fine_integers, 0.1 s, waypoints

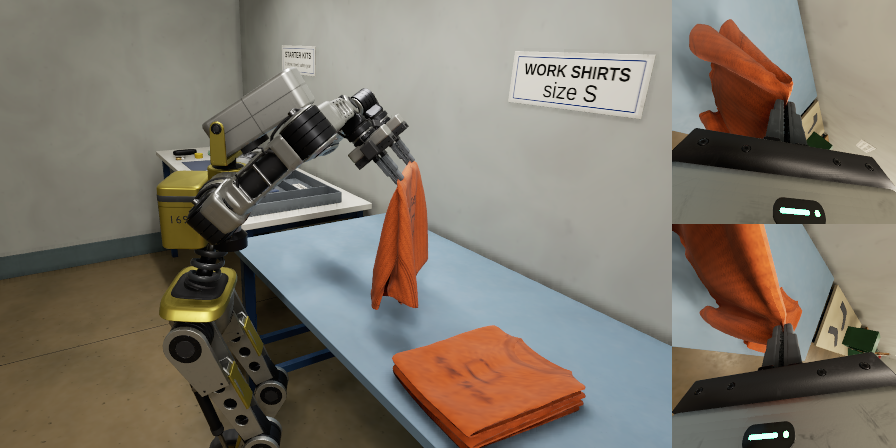R 464 -59 425, 66 -19 -73, 70 -20 69, 3. L 523 147 424, 65 -19 -73, 70 -21 68, 4. Base. Camera 293 -1222 724, 2 94 -34, 100 -1 2
46382,-5911,42451,19746,14908,5885,259,52337,14731,42366,19876,14842,5794,362,0,0,0

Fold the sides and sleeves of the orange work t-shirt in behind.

47072,-6575,42547,19313,15067,6256,0,52345,14247,42563,19375,15008,6187,0,-2,2,1
